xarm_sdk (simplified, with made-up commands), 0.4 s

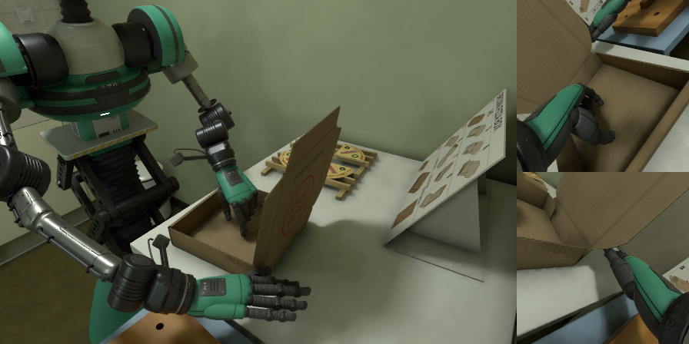R 699 -100 810, 24 30 -92, 58 72 38, 28, tips 56 104 74, 26 139 102, 5 155 101, -17 142 101, -40 124 84. L 500 53 818, 2 -1 -100, -97 23 -2, 39, tips 14 -9 124, 15 -82 126, 7 -43 72, -10 -40 64, -21 -40 58. Base. Camera 968 -350 1317, -60 62 -50, 74 68 -4
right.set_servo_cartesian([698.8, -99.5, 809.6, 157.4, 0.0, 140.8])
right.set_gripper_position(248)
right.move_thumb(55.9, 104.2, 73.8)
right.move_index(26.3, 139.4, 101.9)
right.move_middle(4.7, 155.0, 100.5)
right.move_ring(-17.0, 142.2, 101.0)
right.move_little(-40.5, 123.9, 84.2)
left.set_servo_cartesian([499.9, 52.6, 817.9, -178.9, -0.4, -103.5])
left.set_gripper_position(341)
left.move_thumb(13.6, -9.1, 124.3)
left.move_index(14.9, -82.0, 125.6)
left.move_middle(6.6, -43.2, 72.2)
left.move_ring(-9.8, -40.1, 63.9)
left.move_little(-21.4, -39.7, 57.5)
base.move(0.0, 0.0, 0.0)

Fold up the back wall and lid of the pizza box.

right.set_servo_cartesian([681.0, -108.5, 855.3, 152.2, -0.4, 149.0])
right.set_gripper_position(246)
right.move_thumb(57.7, 105.1, 70.8)
right.move_index(26.4, 143.5, 96.7)
right.move_middle(5.0, 154.5, 101.2)
right.move_ring(-17.4, 145.3, 96.6)
right.move_little(-40.8, 125.2, 83.2)
left.set_servo_cartesian([495.9, 54.1, 814.6, -165.8, 0.0, -103.7])
left.set_gripper_position(420)
left.move_thumb(15.9, -1.7, 124.7)
left.move_index(14.5, -89.2, 125.5)
left.move_middle(6.6, -43.2, 73.9)
left.move_ring(-9.8, -40.1, 65.0)
left.move_little(-21.4, -39.7, 58.8)
